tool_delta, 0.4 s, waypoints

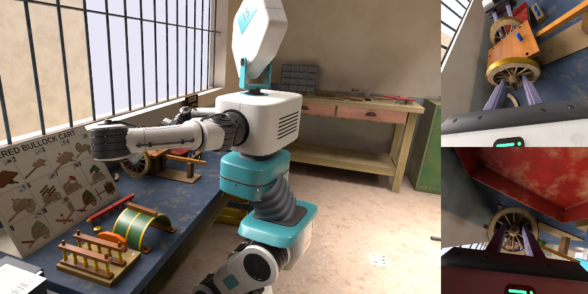R -272 458 1380, -42 49 -77, 91 26 -33, 44. L -342 454 1185, -8 61 78, 81 50 -31, 44. Base. Camera 1334, 1 31 95, 100 -4 0

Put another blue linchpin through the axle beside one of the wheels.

R500504462499502500500 L504497462 B500500500
